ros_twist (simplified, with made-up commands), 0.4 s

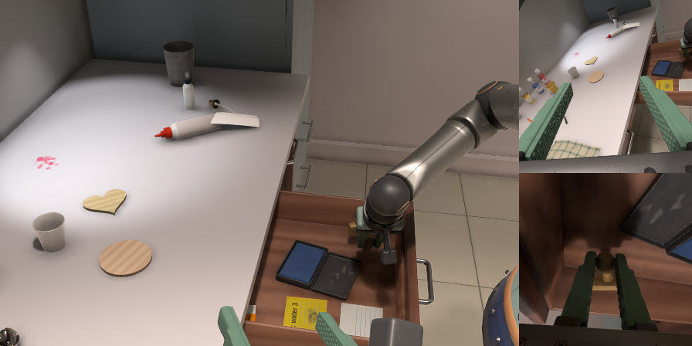R 241 -449 44, -2 -50 -87, 100 -3 0, 22. L 440 111 426, 28 -92 -26, -94 -20 -29, 80. Camera 452 461 815, 1 -83 -55, -100 -1 0

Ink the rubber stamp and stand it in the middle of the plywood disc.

right_twist: {linear: {x: 0.029, y: 0.007, z: 0.099}, angular: {x: 0.29, y: -0.30, z: -0.34}}
right_gripper: {position: 0.000}
left_twist: {linear: {x: 0.000, y: 0.000, z: 0.000}, angular: {x: 0.00, y: 0.00, z: 0.00}}
left_gripper: {position: 0.080}
